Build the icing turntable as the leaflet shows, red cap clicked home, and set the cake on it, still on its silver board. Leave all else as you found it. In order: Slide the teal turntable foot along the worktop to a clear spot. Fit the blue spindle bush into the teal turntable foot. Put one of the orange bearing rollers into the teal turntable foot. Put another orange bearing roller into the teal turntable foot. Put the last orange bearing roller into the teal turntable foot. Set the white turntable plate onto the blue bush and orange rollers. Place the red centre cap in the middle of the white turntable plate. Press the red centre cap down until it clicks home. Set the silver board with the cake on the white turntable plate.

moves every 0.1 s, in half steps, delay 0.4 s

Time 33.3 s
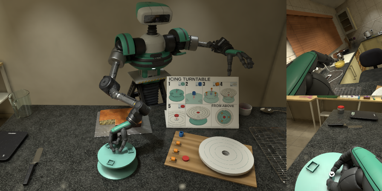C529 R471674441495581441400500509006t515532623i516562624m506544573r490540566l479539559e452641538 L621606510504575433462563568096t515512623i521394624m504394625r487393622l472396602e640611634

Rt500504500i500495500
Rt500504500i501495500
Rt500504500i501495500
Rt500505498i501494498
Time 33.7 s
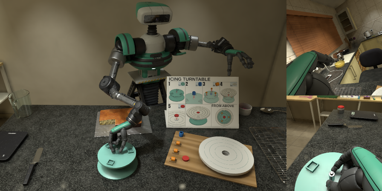C529 R471674441495581441400500509005t515532624i515562625m506543574r490540566l479539560e452641538 L621606510504575433462563568096t515512623i521394624m504394625r487393622l472396602e640611634

Rt502516494i503483493m500500497r500500497l500500498
Rt503527488i505474487l501500497
Rt503529487i505472486m500500497r500500497
Rt503529487m500500497r500500497l501501497
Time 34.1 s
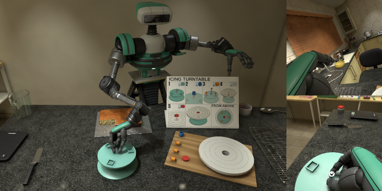C529 R471674441495581441400500509002t515534624i516559626m506544574r490540566l479539560e452641538 L621606510504574433462563568096t515512623i521394624m504394625r487393622l472396602e640611634

Rt504529487m500500497r500500497
Ri505472486m500500497r500500497l500500498
Rm500500497r500500497l500500498
hold
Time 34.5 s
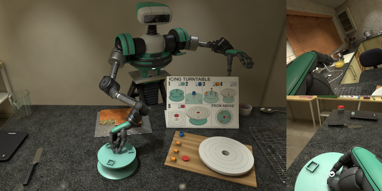C529 R471674441495581441400500509000t515536624i516558625m507544571r490540562l479539556e452641538 L621606510504575433462563568096t515512623i521394624m504394625r487393622l472396602e640611634

Rm500500497r500501497l500501498
hold
Rm500500497l500501498
R502496501
Rm500501498r499501499l500501499e495492496
hold
